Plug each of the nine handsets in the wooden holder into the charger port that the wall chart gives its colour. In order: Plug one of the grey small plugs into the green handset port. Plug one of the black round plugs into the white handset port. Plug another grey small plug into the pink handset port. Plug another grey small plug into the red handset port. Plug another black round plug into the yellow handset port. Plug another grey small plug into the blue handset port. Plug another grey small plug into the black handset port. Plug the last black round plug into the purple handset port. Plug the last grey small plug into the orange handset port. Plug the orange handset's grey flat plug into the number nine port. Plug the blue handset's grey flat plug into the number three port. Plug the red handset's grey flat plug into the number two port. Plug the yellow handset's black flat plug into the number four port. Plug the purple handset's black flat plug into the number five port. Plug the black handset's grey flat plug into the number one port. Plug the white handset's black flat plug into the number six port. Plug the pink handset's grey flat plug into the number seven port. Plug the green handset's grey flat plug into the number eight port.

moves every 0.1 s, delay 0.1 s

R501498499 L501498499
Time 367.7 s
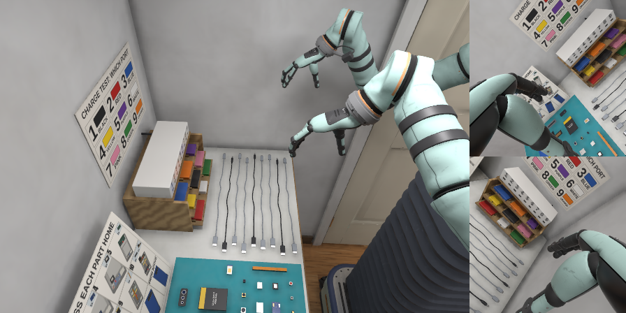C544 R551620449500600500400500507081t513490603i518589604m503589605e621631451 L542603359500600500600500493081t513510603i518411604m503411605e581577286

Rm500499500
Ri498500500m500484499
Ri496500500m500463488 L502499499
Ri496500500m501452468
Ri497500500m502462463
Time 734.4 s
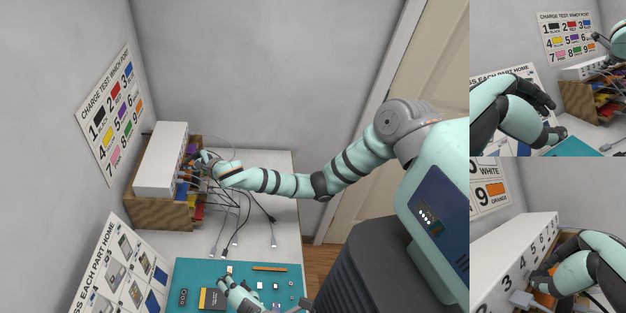C544 R462669411419557512510493599003t514528605i514549606m505538553e565670390 L499665317484569570584547473026t513480604i518442605m504442605e566639219

R501499499500501503500
R501500499500501505500
hold
R501499500500500502500
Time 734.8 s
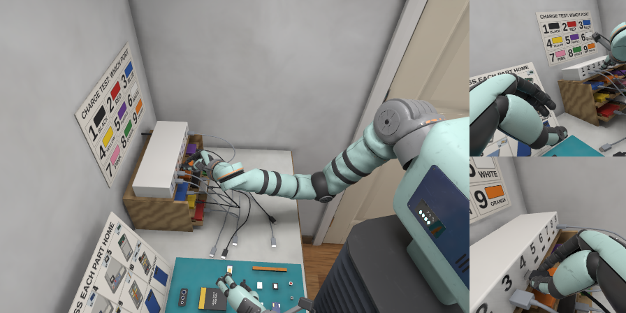C544 R462669411417554513511494599003t514528605i514549606m505538553e566670390 L499665317484569570584547473026t513480604i518442605m504442605e566639219

hold
hold
hold
R500498500500501500500
R499498500500502500500
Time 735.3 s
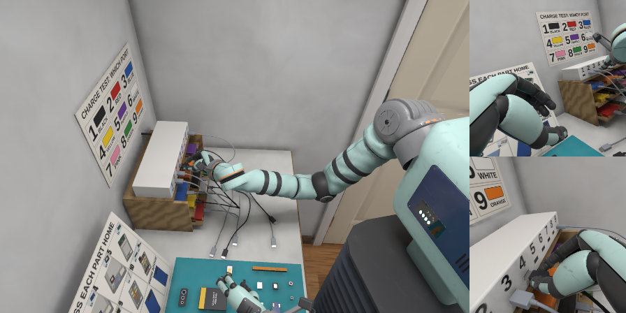C544 R462669411416553513511494599003t514528605i514549606m505538553e566670389 L499665317484569570584547473026t513480604i518442605m504442605e566639219

R499498499500502500500t502517494i502484494
R498499499500502500500t503520492i503481492
R498499499500502500500t503523490i503478490
R499498500499502500500t504526488i505475488
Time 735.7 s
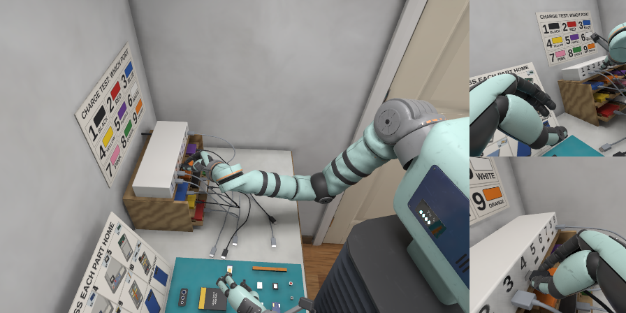C544 R461669411417553516514494599002t514529604i513550606m505538553e565670388 L500665317484569570584547473026t513480604i518442605m504442605e566639219

R498499500499502500500t504528486i506472485
Rt504530485i506470483
hold
R498499500
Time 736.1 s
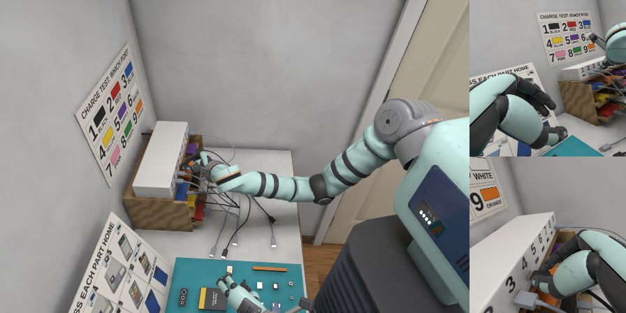C544 R461669411417553517517494598001t514530604i513550606m505538553e564670387 L500665317484569570584547473026t513480604i518442605m504442605e566639219

hold
R498500500
R498500500
hold
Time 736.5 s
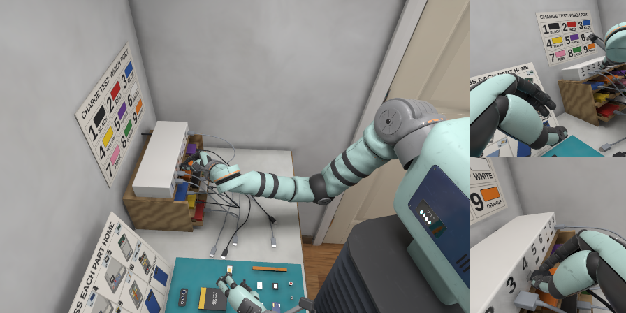C544 R461669411417553517517494598001t514530604i513550606m505538553e564670387 L500665317484569570584547473026t513480604i518442605m504442605e566639219

hold
R497500500500499501500
R497500501500499503500
R497501501500498504500
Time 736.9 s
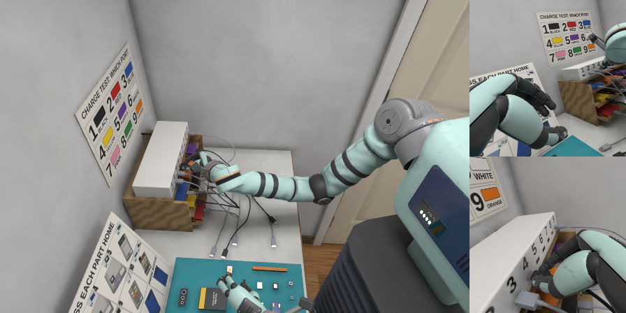C544 R461669411416552517516494599001t513530604i513550606m505538553e564670387 L500665317484569570584547473026t513480604i518442605m504442605e566639219

R496501501500498505500
R495501501500499504500
R495500500500499502500
hold
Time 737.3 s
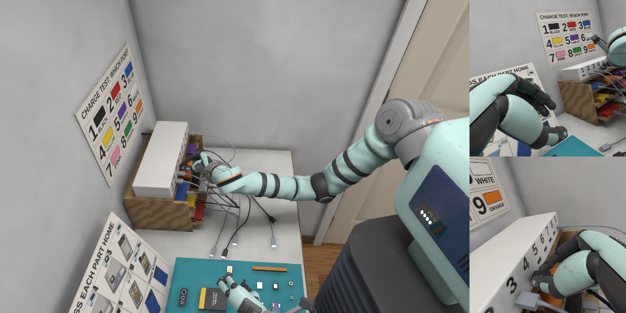C544 R460669411413547515515495599001t513530604i513550606m505538553e565670389 L500665317484569570584547473026t513480604i518442605m504442605e566639219

R497499500
R496499500
hold
R496500500
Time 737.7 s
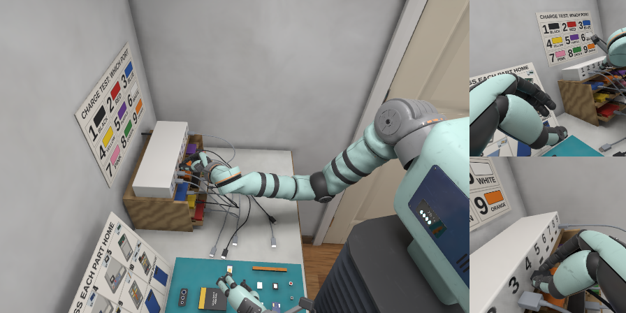C544 R460669411413547515514495599001t513530604i513550606m505538553e565670389 L500665317484569570584547473026t513480604i518442605m504442605e566639219

R495500500
R495499500
R494499500
hold
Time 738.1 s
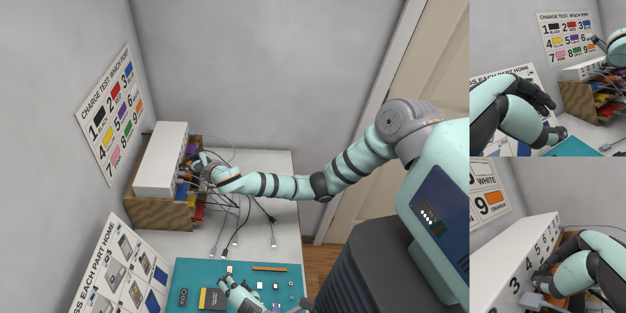C544 R459669411413547515514495599001t512530604i513550606m505538553e564670389 L500665317484569570584547473026t513480604i518442605m504442605e566639219

R495500500t507529485
R495500500
R494500500
hold
hold
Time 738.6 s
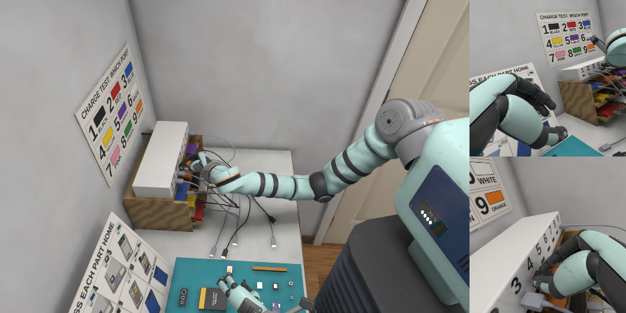C544 R459669411413547515514495599001t512530604i513550606m505538553e564669389 L500665317484569570584547473026t513480604i518442605m504442605e566639219

hold
R497500500t507524489i505474487
R499500500t506520492i504478490
R500500500t506517493i503481492
R501499500500499500500t505514495i503483494
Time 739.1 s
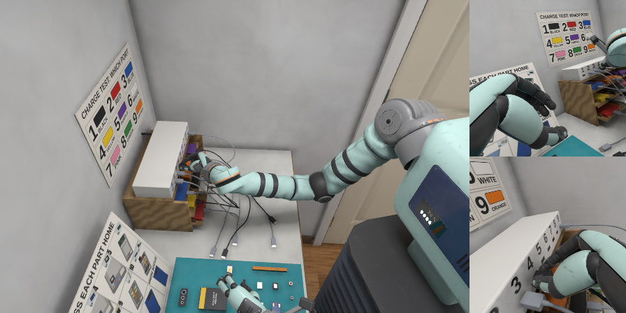C544 R459669411413547515514495599002t514530604i514550606m505538553e565670389 L499665317484569570584547473026t513480604i518442605m504442605e566639219

R502499500t504513495i502485494
R502498500t502511496
R503498499t502511497i500486495
R503498499t501507498i500490497
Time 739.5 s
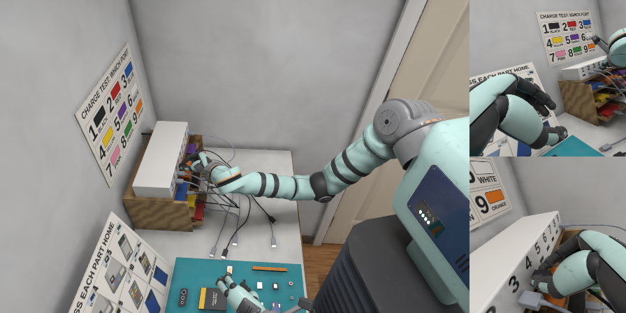C544 R459669411413547514513495599003t515529604i514550606m505538553e566670389 L499665317484569570584547473026t513480604i518442605m504442605e566639219

R503498499t500506499i500492498
Rt500507498i501491497
Rt500508498i501490497
Rt501509497i502489496
Rt500507498i501491497
R502498500t500502499i500497499
R501498501t500499500i500501500
Rt500499500i500502500
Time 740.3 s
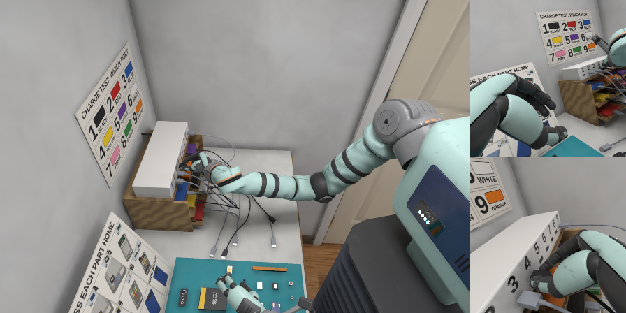C544 R460669411413547514513495599004t515527605i513551606m505537553e566670389 L499665317484569570584547473026t513480604i518442605m504442605e566639219

R501498500t500499500i500502500
Rt500498500i499503500
hold
R501498500
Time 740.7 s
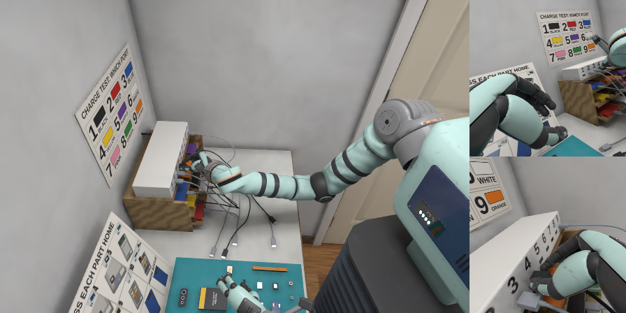C544 R460669411413547514513495599008t515525605i513554606m505537553e566670389 L499665317484569570584547473026t513480604i518442605m504442605e566639219

R502497500
R503495500
R504492499t499501500i500499500m500498503
R506489499m500499506
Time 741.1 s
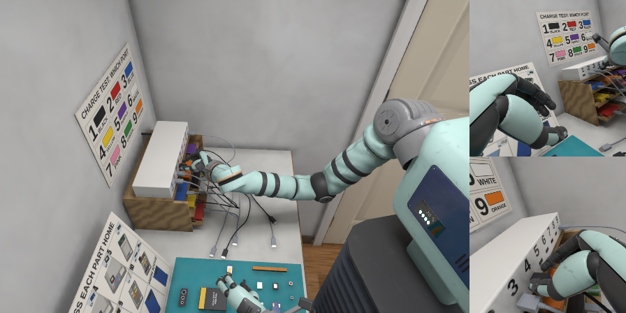C544 R460668411413547514513495599009t515525605i512555606m505537553e566670389 L499665317484569570584547473026t513480604i518442605m504442605e566639219

R508486500t498501500m500500505
R511485500t498500499i500500499m500500503
R515485501499496498500i500500499m500500502
R519484502498492496500t499499500m500500502e512503511
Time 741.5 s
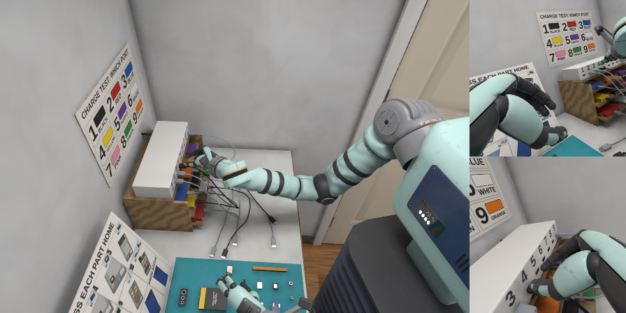C544 R465662411413549512511496599007t513525604i513554605m505536558e569671389 L499665317484569570584547473026t513480604i518442605m504442605e566639219

R525484505498490494500t500498500i500501500m500500502e517503516
R530484507498488493500t500497500i500503500m500500502
R533487506498486493500m500500502
R534490504498484493500t500498500m500500502
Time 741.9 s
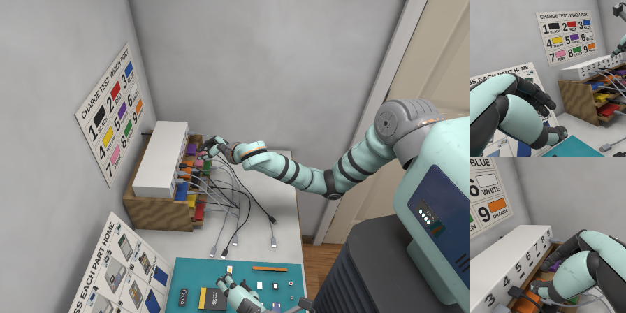C544 R477656413418557495493499600010t512523604i513556605m505536561e578673395 L499665317484569570584547473026t513480604i518442605m504442605e566639219

R533495502500483494500e530501524
R532500500502482496500
R530503498502481497500
R530504497501481498500
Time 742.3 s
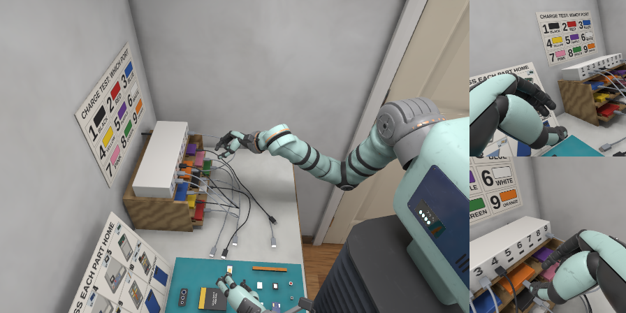C544 R491656412426563475466498594012t512522604i513557605m505536562e593672406 L499665317484569570584547473026t513480604i518442605m504442605e566639219

R530506496501481498500
R529508495501481498500e542481532
R527509494501481497500
R526510494501481497500
